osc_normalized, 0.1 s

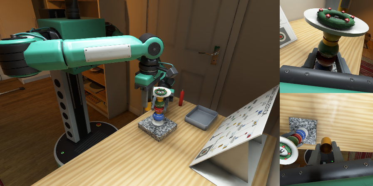R 672 -225 221, -1 0 -100, 2 -100 0, 28. L 672 -101 120, 24 -92 -30, -97 -26 0, 45. Base. Camera 910 -691 541, -44 76 -48, 86 51 2

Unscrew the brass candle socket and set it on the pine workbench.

[0.010, -0.069, -0.123, -0.005, 0.011, 0.031, 0.99, 0.006, -0.002, 0.066, 0.000, 0.000, 0.000, 0.36, 0.000, 0.000, 0.000]
